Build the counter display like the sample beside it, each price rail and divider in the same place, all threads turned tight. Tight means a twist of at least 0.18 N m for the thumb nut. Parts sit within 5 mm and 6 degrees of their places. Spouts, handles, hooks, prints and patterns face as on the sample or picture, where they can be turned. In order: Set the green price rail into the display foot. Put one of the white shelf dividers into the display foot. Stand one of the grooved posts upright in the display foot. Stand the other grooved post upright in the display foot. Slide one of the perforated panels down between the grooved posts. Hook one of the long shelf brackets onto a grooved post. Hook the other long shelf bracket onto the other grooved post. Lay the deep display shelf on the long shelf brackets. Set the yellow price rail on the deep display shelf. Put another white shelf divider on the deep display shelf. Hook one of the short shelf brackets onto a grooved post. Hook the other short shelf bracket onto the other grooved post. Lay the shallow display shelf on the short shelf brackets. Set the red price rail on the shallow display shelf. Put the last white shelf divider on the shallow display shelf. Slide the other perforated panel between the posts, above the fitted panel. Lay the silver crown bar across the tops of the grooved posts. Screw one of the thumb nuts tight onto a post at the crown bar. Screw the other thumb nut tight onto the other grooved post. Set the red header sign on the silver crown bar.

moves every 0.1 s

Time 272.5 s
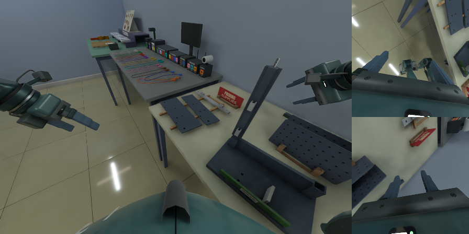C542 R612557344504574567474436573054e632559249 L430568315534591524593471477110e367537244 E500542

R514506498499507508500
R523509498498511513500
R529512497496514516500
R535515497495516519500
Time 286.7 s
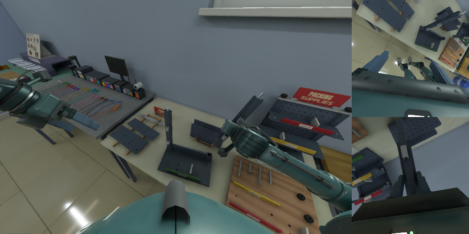C542 R563596339526555579412480544033e613586261 L430568315534591524593471477110e367537244 E500542

R464524495499490483500
R474523497499492486500
R486519498499495491500
R494513499500497496500
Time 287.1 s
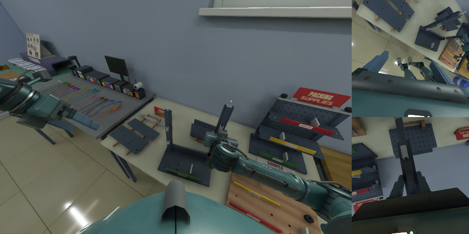C542 R551606337528551581406500533033e605592266 L430568315534591524593471477110e367537244 E500542

R498506499
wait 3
R500500500
hold
hold
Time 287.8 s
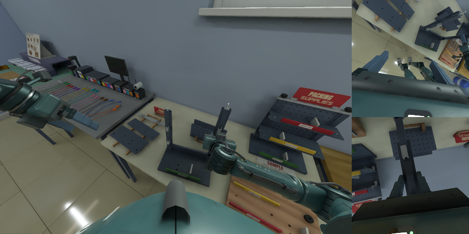C542 R550608337528550582405501532033e605592265 L430568315534591524593471477110e367537244 E500542

hold
R500504501500500499500
R501509501
R500511500500500499500
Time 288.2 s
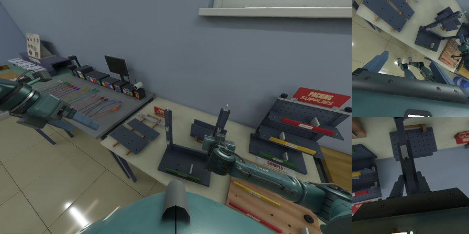C542 R551610337528550582405502532033e604592265 L430568315534591524593471477110e367537244 E500542

R500511500
R500509500
R500507500
R500505500
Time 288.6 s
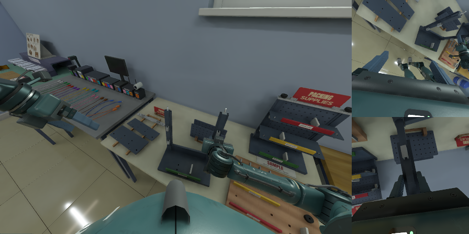C542 R550614337528550582405502531033e604593263 L430568315534591524593471477110e367537244 E500542

hold
hold
hold
R501505500
R501512500
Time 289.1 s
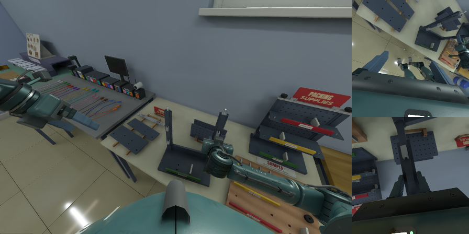C542 R550615337528550582405502531033e604593263 L430568315534591524593471477110e367537244 E500542

R501518500
R500519500
R500516500
R500512500
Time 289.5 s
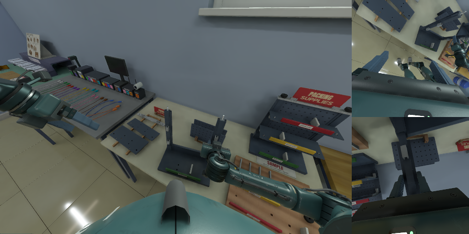C542 R550623337528550582405502531033e604595261 L430568315534591524593471477110e367537244 E500542

R501510500
R501509500
R500505500
hold
